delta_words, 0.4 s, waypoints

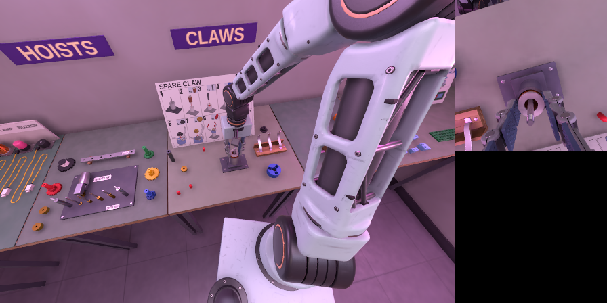R 29 569 390, 0 100 0, -98 0 -20, 36. Camera 1520, 0 83 56, 100 0 0

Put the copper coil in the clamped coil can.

R down 1 tipaway 0 open 12
